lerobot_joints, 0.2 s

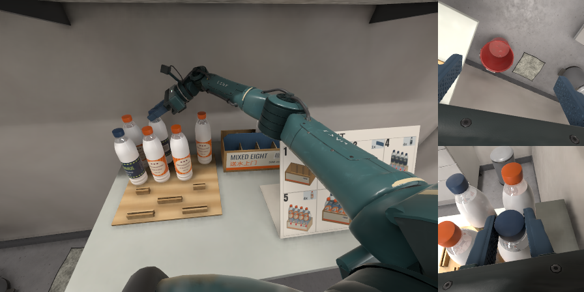R joints 87 12 -81 34 -45 65 -70, 672 -2 242, 14 84 -52, 99 -16 0, 31. L joints 30 116 -6 121 123 -100 26, 272 397 329, 0 0 -100, 0 100 0, 110. Torso joints 395. Base. Head -21 39. Camera 110 -31 515, 73 -28 -63, -36 -93 0
{"right_j1.pos": 87.3, "right_j2.pos": 11.7, "right_j3.pos": -80.8, "right_j4.pos": 34.3, "right_j5.pos": -45.0, "right_j6.pos": 65.2, "right_j7.pos": -70.3, "right_grip.pos": 28, "left_j1.pos": 30.4, "left_j2.pos": 115.7, "left_j3.pos": -5.6, "left_j4.pos": 121.1, "left_j5.pos": 123.3, "left_j6.pos": -100.0, "left_j7.pos": 25.8, "left_grip.pos": 100, "t1.pos": 395.1, "forward.pos": 0.0, "left.pos": 0.0, "turn_left.pos": 0.0, "pan.pos": -21.2, "tilt.pos": 38.7}

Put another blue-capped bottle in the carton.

{"right_j1.pos": 89.1, "right_j2.pos": 19.3, "right_j3.pos": -82.5, "right_j4.pos": 46.4, "right_j5.pos": -47.1, "right_j6.pos": 56.9, "right_j7.pos": -60.4, "right_grip.pos": 0, "left_j1.pos": 30.7, "left_j2.pos": 115.7, "left_j3.pos": -5.8, "left_j4.pos": 121.2, "left_j5.pos": 123.3, "left_j6.pos": -100.0, "left_j7.pos": 25.9, "left_grip.pos": 100, "t1.pos": 395.4, "forward.pos": -0.2, "left.pos": -0.1, "turn_left.pos": 0.0, "pan.pos": -21.2, "tilt.pos": 38.7}
